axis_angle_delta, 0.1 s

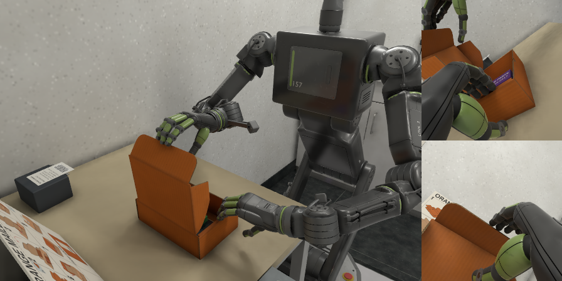R 587 -86 1037, 84 2 -54, 54 1 84, 77, tips 15 0 125, 21 92 126, 5 92 126, -13 94 122, -27 95 107. L 530 53 864, 8 -58 -81, -9 80 -59, 52, tips 15 -13 124, 21 -80 125, 4 -81 125, -13 -81 121, -28 -83 109. Base. Camera 1034 439 1402, -66 -61 -44, -67 74 -2

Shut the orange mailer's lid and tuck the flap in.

right position: 0.2 0.1 0.4; rotation: -0.04 1.00 0.00 9.8; gripper: 7.7; thumb: 0.0 0.0 -0.1; index: 0.0 0.1 -0.1; middle: -0.1 0.2 -0.1; ring: 0.0 0.0 0.0; little: 0.0 0.0 0.0
left position: 0.0 0.1 -0.6; rotation: 0.93 0.37 0.06 1.0; gripper: 4.9; thumb: 0.0 0.0 0.0; index: 0.0 -0.1 0.0; middle: 0.0 0.6 0.0; ring: 0.0 0.0 0.0; little: 0.0 0.1 0.0
base: 0.0 0.0 0.0
